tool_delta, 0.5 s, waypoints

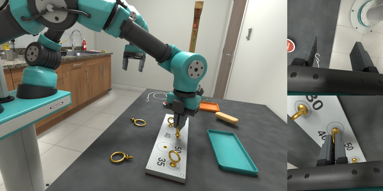R 136 256 480, 0 100 1, 82 1 -57, 5. L -44 130 767, -10 92 -37, -96 0 27, 67. Camera 331, 2 33 95, 100 -6 0

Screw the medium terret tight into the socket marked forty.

R500500499500499618495 L500500500
